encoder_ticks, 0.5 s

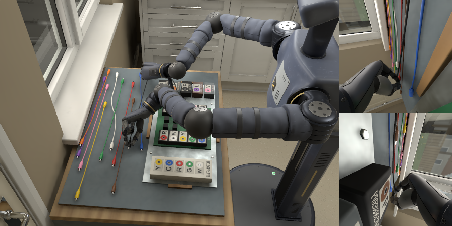R joints 79 38 -99 99 15 -89 37, 629 -276 45, 21 -80 -56, 97 25 0, 0, tips 15 37 124, 16 58 126, 7 45 63, -10 42 56, -22 42 51. L joints 89 6 -113 74 39 -98 52, 644 139 46, 3 83 -56, -100 4 0, 0, tips 15 -39 124, 16 -61 127, 6 -45 63, -10 -43 56, -22 -41 51. Torso joints 630. Base. Camera 445 889 977, 5 -70 -71, -100 -8 1
2941,2482,927,3177,2222,1032,2473,0,15,37,124,16,58,126,7,45,63,-10,42,56,-22,42,51,3059,2122,758,2886,2489,936,2643,0,15,-39,124,16,-61,127,6,-45,63,-10,-43,56,-22,-41,51,630,0,0,2048

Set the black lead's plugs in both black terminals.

2956,2492,953,3197,2255,1025,2463,0,17,52,119,18,43,121,6,45,63,-10,43,57,-22,42,51,3078,2137,784,2911,2503,931,2639,0,16,-53,119,18,-45,122,6,-45,63,-10,-43,56,-21,-41,52,630,0,0,2048
